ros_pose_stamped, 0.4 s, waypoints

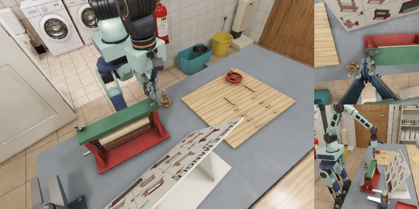R 496 -44 1032, 1 0 -100, 14 -99 0, 0. Base. Camera 848 -196 1407, -60 27 -75, 52 85 -11
pose: {position: {x: 0.4960, y: -0.0440, z: 1.0324}, orientation: {x: -0.997, y: -0.073, z: -0.003, w: 0.000}}
gripper: {position: 0.0000}
base: {forward: 0.0000, left: 0.0000, turn_left: 0.000}

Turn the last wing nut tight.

pose: {position: {x: 0.5367, y: -0.0406, z: 1.0324}, orientation: {x: -0.989, y: -0.147, z: -0.002, w: 0.000}}
base: {forward: 0.0000, left: 0.0002, turn_left: 0.000}
